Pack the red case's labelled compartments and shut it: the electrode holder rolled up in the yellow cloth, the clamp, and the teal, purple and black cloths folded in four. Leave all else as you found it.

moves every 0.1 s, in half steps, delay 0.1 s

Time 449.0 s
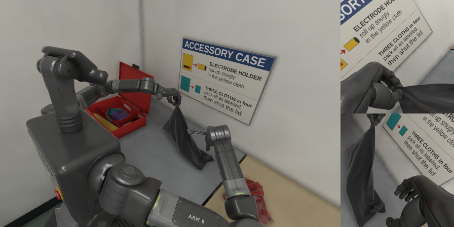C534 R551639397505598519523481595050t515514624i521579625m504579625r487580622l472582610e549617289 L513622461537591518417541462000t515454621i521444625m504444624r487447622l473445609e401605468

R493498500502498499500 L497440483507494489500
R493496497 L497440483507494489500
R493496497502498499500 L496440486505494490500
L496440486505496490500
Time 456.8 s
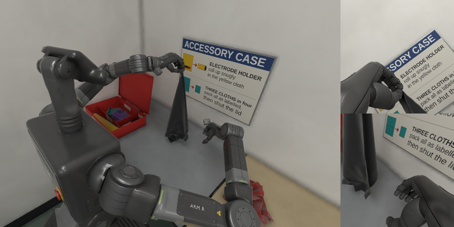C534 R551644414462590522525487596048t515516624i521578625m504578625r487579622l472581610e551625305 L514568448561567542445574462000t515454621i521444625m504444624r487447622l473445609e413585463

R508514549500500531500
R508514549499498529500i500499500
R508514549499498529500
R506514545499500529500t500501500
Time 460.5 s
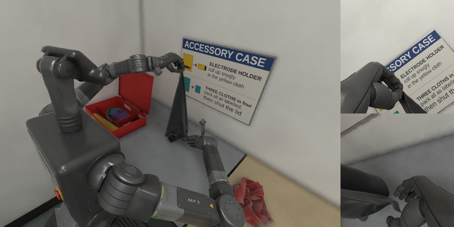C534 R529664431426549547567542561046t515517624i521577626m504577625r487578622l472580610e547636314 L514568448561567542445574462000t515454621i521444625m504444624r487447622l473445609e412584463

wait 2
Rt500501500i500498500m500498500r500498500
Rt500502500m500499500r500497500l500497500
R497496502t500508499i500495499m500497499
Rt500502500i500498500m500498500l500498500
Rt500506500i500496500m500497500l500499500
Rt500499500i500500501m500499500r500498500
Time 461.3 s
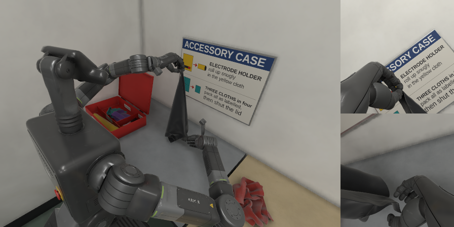C534 R529664431426549547567542561037t515521624i521573625m504575625r487575622l472577610e547636314 L514568448561567542445574462000t515454621i521444625m504444624r487447622l473445609e412584463

Rt500501500i500499500r500497500l500496500
Rt500506499i500496499m500497499r500494500l500494500
Rt500502500i500496499m500496500r500496500l500498500
R498496501t500502500i500497500r500497500l500497500
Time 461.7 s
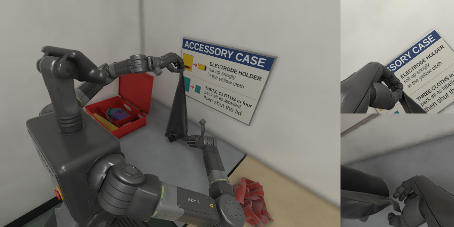C534 R529664431426549547567542561031t515525624i521570625m504572625r487571622l472573610e547636314 L514568448561567542445574462000t515454621i521444625m504444624r487447622l473445609e412584463

Rt500501500m500501500
Rt501509498i500496499m500499499
Rt500498500i500501500m500501500
Rt500504499i500497499m500498500
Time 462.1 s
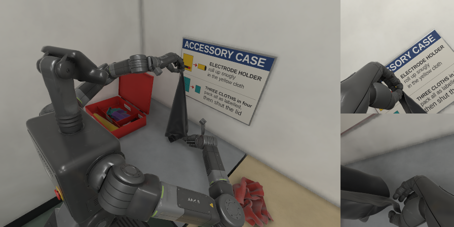C534 R529664431426549547567542561024t516529623i521567625m504570624r487569622l472571610e547636314 L514568448561567542445574462000t515454621i521444625m504444624r487447622l473445609e412584463

Rt499496502i500502501m500501501
Rt500499501
Rt500506499i500497500m500498500
Rt500501500i500499500m500499500r500497500l501498500
Rt500499500m500498500l501497500
R497496499t500501500i500499500
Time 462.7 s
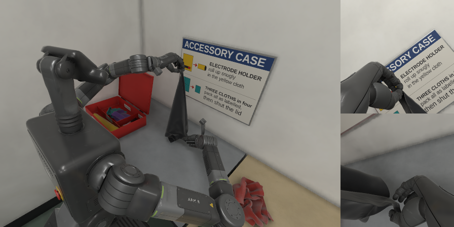C534 R529664431426549547567542561023t515530624i521566625m504569625r487568622l472570610e547636314 L514568448561567542445574462000t515454621i521444625m504444624r487447622l473445609e412584463

Rt500499500i500499500
Rt500501500
Rt500507498i500496499m500497499
Rt500498501i500500501m500499500r500498500l500499500
Rt500500501i500498500m500496500r500497500l500497500
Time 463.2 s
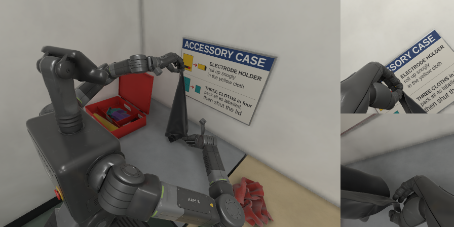C534 R529663431426549547567542561021t515531623i521565625m504568625r487566622l473568610e547636314 L514568448561567542445574462000t515454621i521444625m504444624r487447622l473445609e412584463

Rm500496501
Rt500502500m500500501r500495500l500495500
Rt501509498i500495499m500499499r500495500l500495500
Rt500503500i500497500m500496500r500498500l500498500
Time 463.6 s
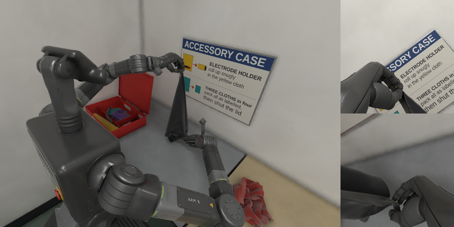C534 R529663431426549547567542561018t515531624i521563625m504564626r487563622l473565610e547636314 L514568448561567542445574462000t515454621i521444625m504444624r487447622l473445609e412584463

Rt500503499i500499500m500497499r500498500l500498500
Rt500508497i500497499m500496499r500498500l500498500
Rt501517494i500492497m500495498r500497500l500497500
hold
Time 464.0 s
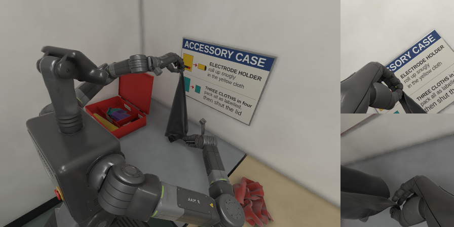C534 R529663431426549547567542561005t516539622i521559624m504561624r487558622l473560610e547636314 L514568448561567542445574462000t515454621i521444625m504444624r487447622l473445609e412584463

hold
Rt501508497i499494498m500498500r500499500l500499500
Rr500499500l500499500
Rt501508497i499493498m500498500r500498500l500498500
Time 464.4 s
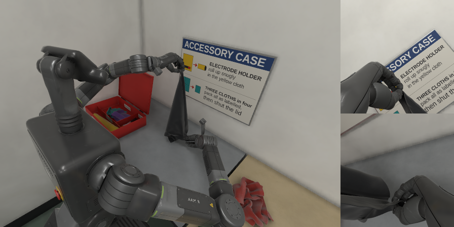C534 R529663431426549547567542561000t515545621i521558624m504557624r487557622l472559610e547636314 L514568448561567542445574462000t515454621i521444625m504444624r487447622l473445609e412584463

Ri500492498
Rt502509497r500498500
Rm500498499l500499500
Rt502510496i499491497m500497499l500498500
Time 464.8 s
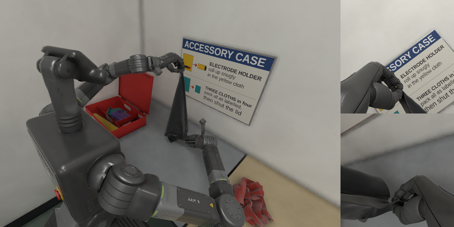C534 R529663431426549547567542561000t516545621i521557625m504556624r487554622l472557610e547636314 L514568448561567542445574462000t515454621i521444625m504444624r487447622l473445609e412584463

Rr500499500
hold
Rr500499500
Rt501511496
R500494500501500497500 L497500502
R508484498500500493500m501497499 L494506509498500501500
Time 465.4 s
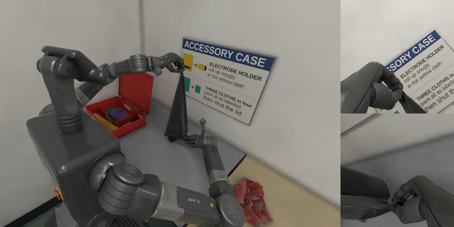C534 R529663431426549547567542561000t516545621i521557625m504555624r487553622l472555610e547636314 L514568448561567542445574462000t515454621i521444625m504444624r487447622l473445609e412584463

R519472496503498486500i499490497r500499500l500499500 L491516517498498504500
R527460495505496481500 L489524528494496506500
R534450494507496477500m500496499 L486530534494496509500
R538442493508496474500t502512495i500490496 L484532540494496509500
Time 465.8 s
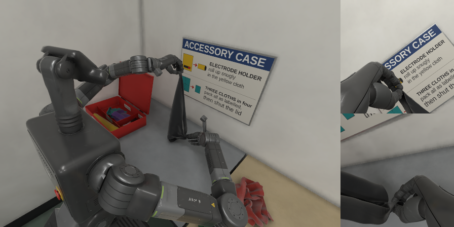C534 R534658430431555547570533563000t515545622i521557625m505555624r487552622l472554610e548633313 L512572452558570542443571459000t515454621i521444625m504444624r487447622l473445609e411586464

R540442492509496472500r500499500l500499500 L484536540494496509500
R543440493509496472500i500489496m500496498 L485538542492494507500
R543440493509496472500 L485536542492494507500
R541440491509496472500 L484536543494496509500
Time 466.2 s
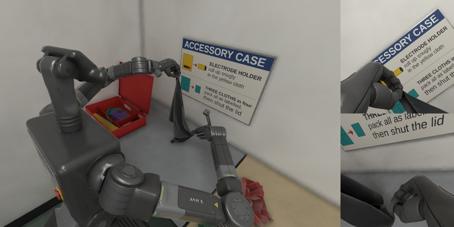C534 R543646429442565549573515567000t516545622i522557625m504555624r487551622l472553610e550628311 L510580461552575540441566453000t515454621i521444625m504444624r487447622l473445609e406591466

R541442491509496472500 L484536540494496509500e475508506
R541440491509494472500 L485536542494494509500e475508506
R541440491509496472500 L485536542494494509500
R541440491509496472500 L485536542494496509500
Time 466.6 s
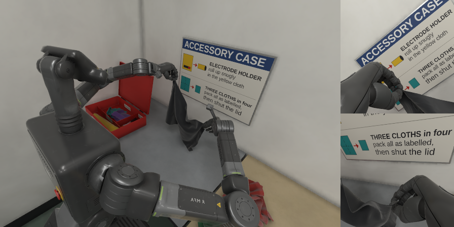C534 R554633427456573552571494570000t516545622i522556625m504554624r487551622l472553610e552621309 L506590471545581537438559448000t515454621i521444625m504444624r487447622l473445609e400594468

R541442491507496473500 L485536542494496509500
R540440492507496473500 L484536540492494507500
R540440492509496472500e505476497 L484536540492494507500
R541442491509496472500e504476495 L484536540494496509500
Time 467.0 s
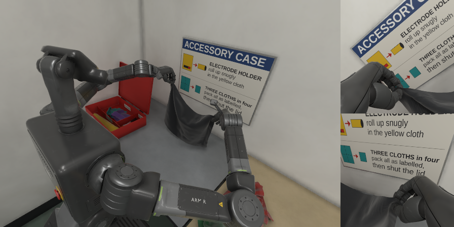C534 R563622426470578554566476571000t516545622i522556625m504554624r487551622l472553610e553617308 L504598479539585535437552443000t515453621i521444625m504444624r487447622l473445609e397597468

R541444491510496473500 L485536542494496509500
R537446492508496474500 L486532539494494509500
R531454493507496477500 L487528533494496506500
R525462494506498482500 L489522525496496505500
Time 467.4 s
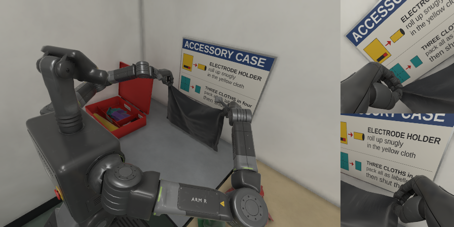C534 R572611425482580558558461571000t516545622i522556625m504554624r487551622l472553610e553613308 L501605487533589531436546438000t515453621i521444625m504444624r487447622l473445609e395600469

R517472497504498488500 L491516520
hold
R499494498501500497500 L497500502500500500500
hold
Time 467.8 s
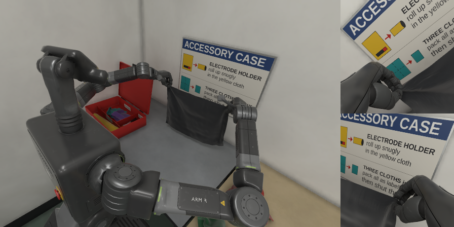C534 R575608425486579559555456571000t516545622i522556625m504554624r487551622l472553610e553613308 L500608490531590531436544437000t515453621i521444625m504444624r487447622l473445609e394601469

hold
hold
hold
L499496498
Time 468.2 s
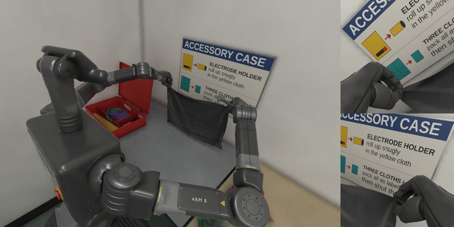C534 R575608424487579559555456571000t516545622i522556625m504554624r487551622l472553610e553613308 L500608490531590531436544437000t515453621i521444625m504444624r487447622l473445609e394601469

hold
hold
hold
hold
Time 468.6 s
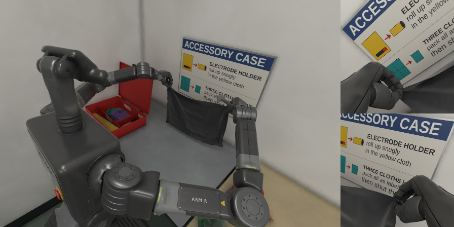C534 R575608424487579559555456571000t516545622i522556625m504554624r487551622l472553610e553613308 L500608490531590531436544437000t515453621i521444625m504444624r487447622l473445609e394601469

hold
hold
hold
hold
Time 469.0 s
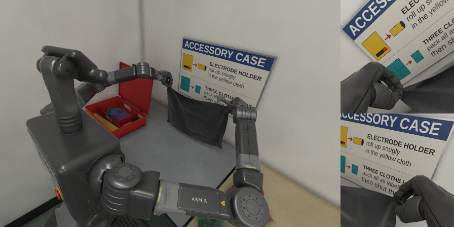C534 R575608424487579559555456571000t516545622i522556625m504554624r487551622l472553610e553613308 L500608490531590531436544437000t515453621i521444625m504444624r487447622l473445609e394601469

hold
hold
hold
hold
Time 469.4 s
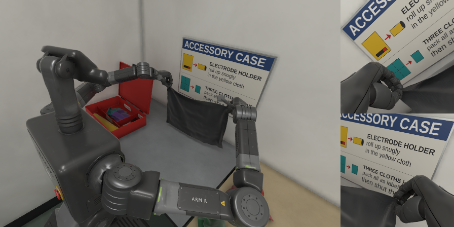C534 R575608424487579559555456571000t516545622i522556625m504554624r487551622l472553610e553613308 L500608490531590531436544437000t515453621i521444625m504444624r487447622l473445609e394601469

hold
hold
hold
hold
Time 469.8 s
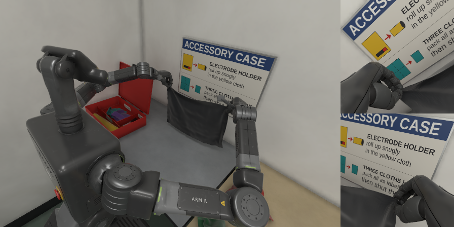C534 R575608424487579559555456571000t516545622i522556625m504554624r487551622l472553610e553613308 L500608490531590531436544437000t515453621i521444625m504444624r487447622l473445609e394601469

hold
hold
hold
R497508499498500501500 L498508497498500501500
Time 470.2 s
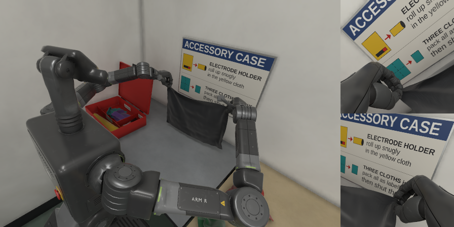C534 R575608424487579559555456571000t516545622i522556625m504554624r487551622l472553610e553613308 L500608490531590531436544437000t515453621i521444625m504444624r487447622l473445609e394601469

R496518498 L495518496
R495532496497498502500 L494530494498500504500
R493538492496498505500 L491538494496500505500
R488542488496500505500 L489544490494500506500
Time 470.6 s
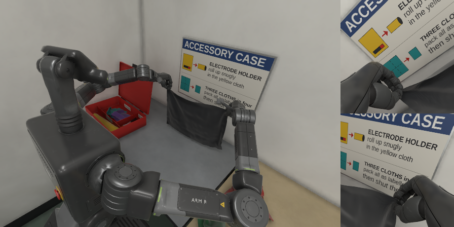C534 R574613424485580558555458572000t516545622i522556625m504554624r487551622l472553610e553614307 L500612489530591529435542436000t515453621i521444625m504444624r487447622l473445609e394602469

R486544485493500504500 L486546488494500506500e487512501
R482544483493500504500 L482546483494500506500
R481544481493500504500 L481544481496500505500
R480544479495500503500e495504473 L480544479496500505500
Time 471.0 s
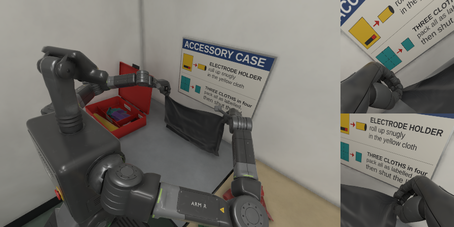C534 R572623421482582554556463574000t516545622i522556625m504554624r487551622l472553610e552617304 L497622486526593526434537435000t515453621i521443625m504444624r487447622l473445609e392605469

R479544477495500503500 L479544477494500506500
R476538475496500505500 L477538474
R475538473496498505500 L475538473496500505500
R474538472495498503500 L474538472496500505500
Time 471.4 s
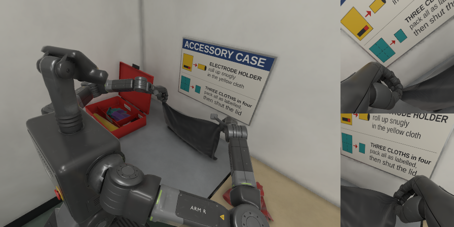C534 R567633415480583551557468575000t516545622i522556625m504554624r487551622l472553610e551618296 L492633481523595523432532434000t515453621i521443625m504444624r487447622l473445609e387610468

R474538472495500503500 L474538472496500505500
R474538472495500503500 L474538472495500503500
R475536473496500505500 L475536473495500503500
R475536473496500505500 L475538473496500505500e485508498
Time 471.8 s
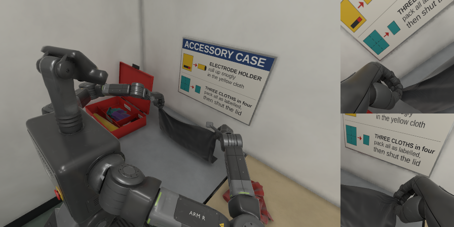C534 R562640410478585548558471576000t516545622i522556625m504554624r487551622l472553610e549619291 L488640475520596520432528433000t515453621i521443625m504444624r487447622l473445609e385612468

R474538472495500503500 L475538473496500505500
R474536472495500503500 L474538472496500505500
R475536473495500503500 L474536472496500505500
R474534472495500503500 L474536472
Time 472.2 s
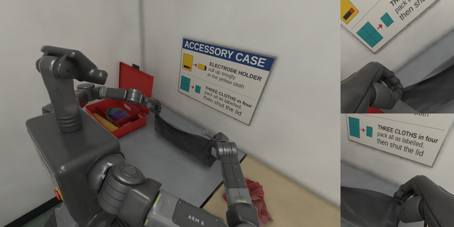C534 R557649404476586546559475577000t516545622i522556625m504554624r487551622l472553610e548619286 L483648470517597517431524432000t515453621i521443625m504444624r487447622l473445609e381615468

R472534470495500503500 L472534470495500503500
R471532468 L471532468495500503500
R469530467495498503500 L470530466496500505500
R469526467496498505500 L469528467496500505500
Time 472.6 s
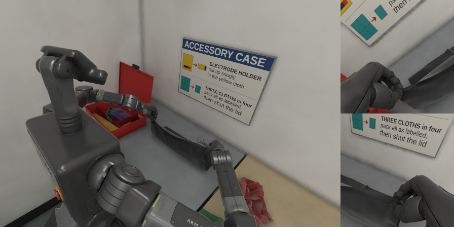C534 R551657397474587543559480578000t516545622i522556625m504554624r487551622l472553610e545618279 L476657462514598514430520431000t515453621i521443625m504444624r487447622l473445609e377619466

R470526466496500505500 L469528467496500505500
R468528466495500503500 L470528466496500505500e487506498
R469528467495500503500 L470528466496500505500e489504497
R470528466495500503500 L469528467496500505500e486508497
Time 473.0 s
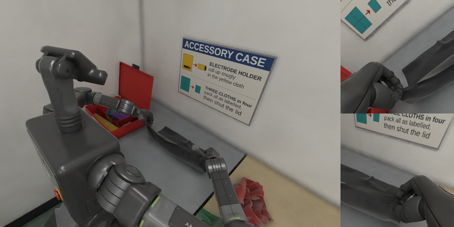C534 R545662391471587540559483579000t516545622i522556625m504554624r487551622l472553610e543617275 L471662456511599512430516431000t515453621i521443625m504444624r487447622l473445609e375620466

R470528466495500503500 L469528467496500505500e487512494
R469528467496500505500 L469530465496500505500e488514496
R469526467496500505500 L470528466495500503500e490512495
R471528468495500503500 L471528468495500503500e490512495
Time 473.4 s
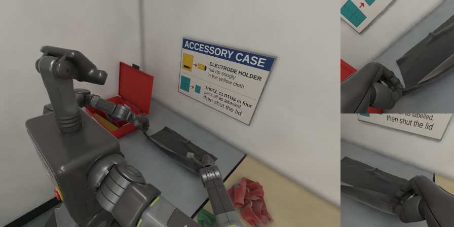C534 R539668384469587537560487579000t516545622i522556625m504554624r487551622l472553610e541614270 L464668449508599509429512430000t515453621i521443625m504444624r487447622l473445609e372622465

R474524472495500503500 L475524473496500505500
R479518477 L480518479
R484514484497500502500 L484514484
R492508491 L490508492498500501500
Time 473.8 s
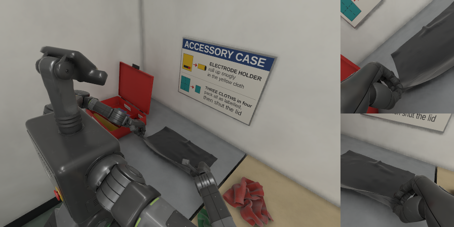C534 R534673378467588535560491579000t516545622i522556625m504554624r487551622l472553610e539612266 L459673443506600506429509430000t515453621i521443625m504444624r487447622l473445609e370625464

R496502498
hold
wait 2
R501498502
R502500503 L501500502
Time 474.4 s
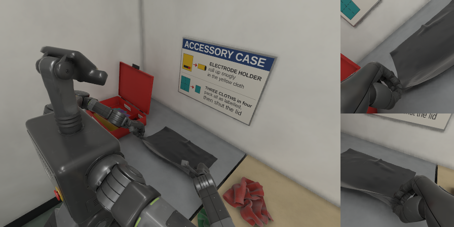C534 R534674377467588534560492579000t516545622i522556625m504554624r487551622l472553610e539612266 L459674443506600506429508430000t515453621i521443625m504444624r487447622l473445609e370625463

hold
hold
hold
hold
R506492506498500501500 L504494507498500501500
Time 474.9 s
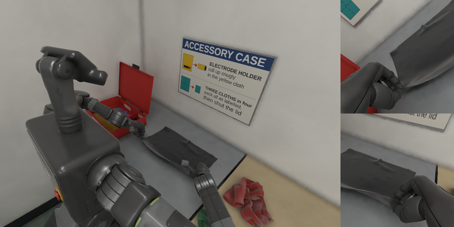C534 R534674378467588534560492579000t516545622i522556625m504554624r487551622l472553610e539612266 L459674443506600506429508430000t515453621i521443625m504444624r487447622l473445609e370625463

R513486511495500503500 L511486514496500505500
R520478518490500503500 L520478521494500509500
R526472524487500506500 L524474525490500511500
R530468526485500507500 L528470530488500512500
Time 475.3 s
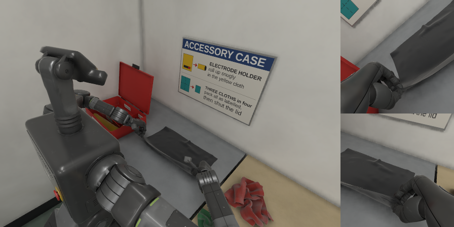C534 R537671380465589530560497580000t516545622i522556625m504554624r487551622l472553610e541614270 L462671446502600502429503430000t515453621i521443625m504444624r487447622l473445609e373622465

R531466528485500509500 L530468534488500512500
R532472530484500508500e523514549 L530472534488500512500
R534476533482500509500 L532476534487500513500
R536484537481500507500 L534484538485500514500
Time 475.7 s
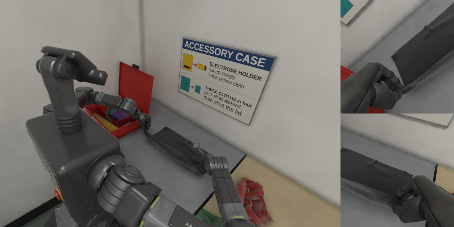C534 R543666385461589521560508579000t516545622i522557625m504554624r487551622l472553610e544617276 L467666451494600495429492430000t515452621i521443625m504444624r487447622l473445609e378619466

R537490538481498507500 L538490540485500514500e544484506
R538494540479498508500 L538496540486500515500
R538496540479498508500 L539498537488500514500
R535500539481500507500 L537500538487500513500
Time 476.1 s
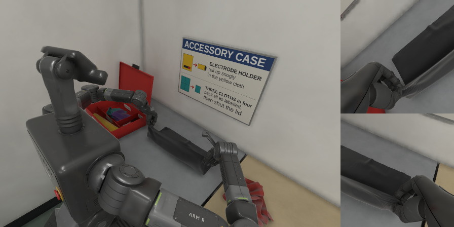C534 R551664392455589508559523578000t516545622i522557625m504554624r487551622l472553610e549621291 L475664459483597484431477432000t515452621i521443625m504444624r487447622l473445609e388616468

R534502538481500507500 L534502538487500513500
R532508537481498504500 L533508536487500513500
R530514538481496504500 L532514534488500512500
R529518536483496503500 L530518534490500511500
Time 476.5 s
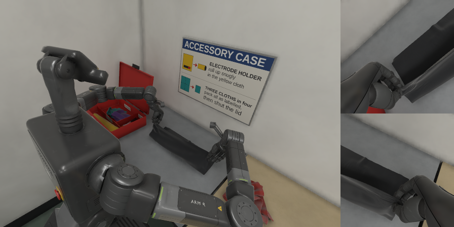C534 R558665400450586495556537574000t516546622i522557625m504554624r487551622l472553610e551622307 L482665467474593474434463435000t515452621i521443625m504444624r487447622l473445609e399616467

R527516533485498502500 L526518531492500510500
R520512525487498501500 L520514525492500507500
R513508518491500501500 L514510520494498506500
R505504509496500500500 L506504510
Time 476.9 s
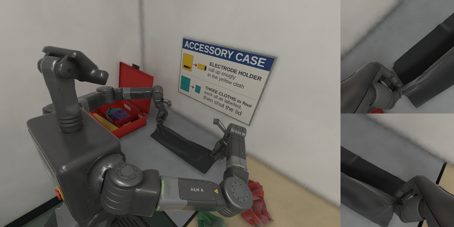C534 R564668407448584484553547571000t516546622i522557625m504554624r487551622l472553610e551622322 L488669473467589467437454438000t515452620i521443625m504444624r487447622l473445609e409617465

hold
hold
hold
hold
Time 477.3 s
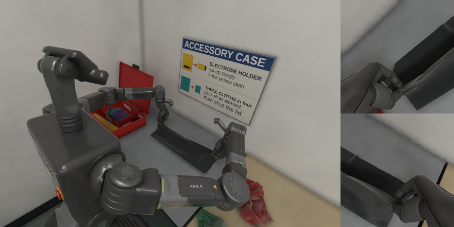C534 R565669408448583482553548570000t516546622i522557625m504554624r487551622l472553610e551622325 L489669474466588466438452438000t515452620i521443625m504444624r487447622l473445609e412617464

hold
hold
L496498498
R496496498
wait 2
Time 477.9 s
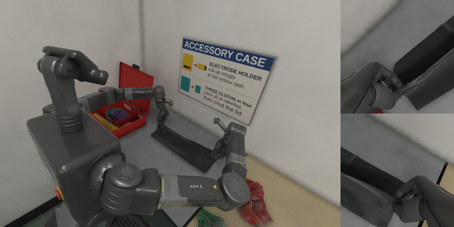C534 R564669408448583482553548570000t516546622i522557625m504554624r487551622l472553610e551622325 L489669474466588466438452438000t515452620i521443625m504444624r487447622l473445609e411617464

hold
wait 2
R502502503 L502500503498502501500
R508506509498498501500 L507504508
R513512518496498500500 L514512515497500502500
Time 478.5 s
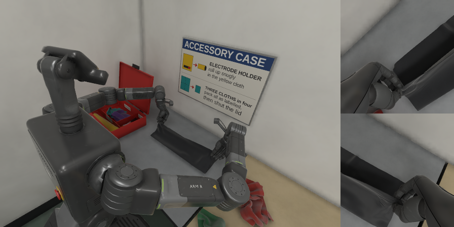C534 R565670408447583482553549570000t516546622i522557625m504554624r487551622l472553610e550623327 L490670475465587466438451439000t515452620i521443625m504444624r487447622l473445609e413617464

R518516522 L520518521498500504500
R519520524495498499500 L522520524498500504500
R519520524495498499500 L521518523
R518520522495498499500 L518520522498500501500
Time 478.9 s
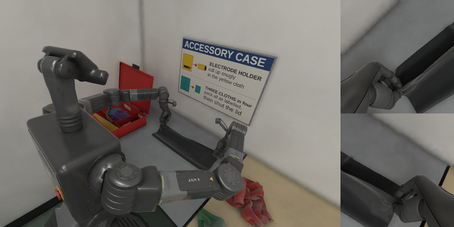C534 R570674413448582478552551568000t516546622i522557625m504554624r487551622l472553610e548622336 L494674480463586464439448440000t515452620i521443625m504444624r487447622l473445609e421618461

R517522520495498499500 L514524520497500502500
R515526521 L516526518497500502500
R514526520496498498500 L516526518499500503500
R511520514496498498500 L513520513499500503500
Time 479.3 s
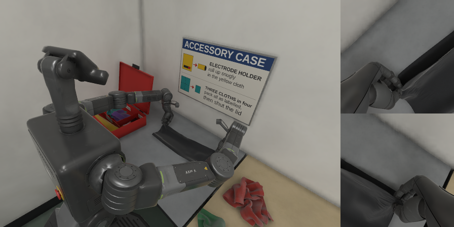C534 R573679417448582475551553567000t516546622i522557625m504554624r487551622l472553610e545622345 L497679484462584462440446441000t515452620i521443625m504444624r487447622l473445609e428619457

R508512509 L507514508
R502506503 L502506503
hold
hold
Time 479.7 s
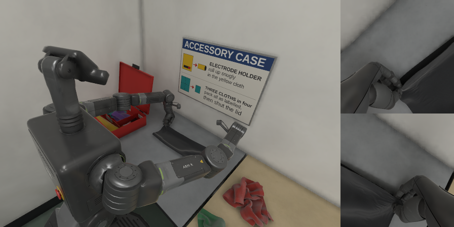C534 R575682419449582473551554567000t516546622i522557625m504554624r487551622l472553610e541621353 L499682485461584461440445441000t515452620i521443625m504444624r487447622l473445609e434619453

hold
R496498498498500501500
hold
L496496498
hold
